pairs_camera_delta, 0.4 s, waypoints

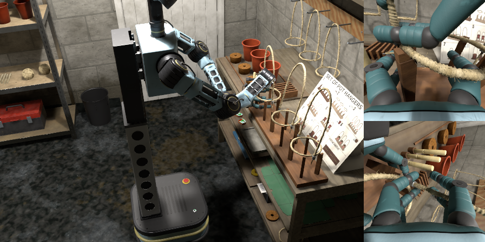R 432 -205 1977, 17 0 99, 4 -100 0, 19, tips 19 -18 131, 19 18 131, -19 17 131, -19 -17 131. L 447 -116 1979, 100 -2 6, 7 50 -87, 93, tips 19 52 131, 19 -57 130, -19 -52 131, -19 52 131. Base. Camera 1931, -7 -81 -59

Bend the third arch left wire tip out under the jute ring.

R: position x=+0 y=+5 z=+4 rotation rx=+0.4 ry=-0.2 rz=+0.1 grip=+9 thumb thumb_x=+0 thumb_y=-9 thumb_z=+1 index index_x=+0 index_y=+0 index_z=+0 middle middle_x=+0 middle_y=+0 middle_z=+0 ring ring_x=+0 ring_y=-18 ring_z=+4 | L: position x=+2 y=+1 z=+0 rotation rx=+1.3 ry=-0.1 rz=+0.3 grip=-33 thumb thumb_x=+0 thumb_y=-14 thumb_z=+0 index index_x=+0 index_y=+26 index_z=+2 middle middle_x=+0 middle_y=+22 middle_z=+0 ring ring_x=+0 ring_y=-22 ring_z=+0 | base forward=+0 left=+0 turn_left=+0.0
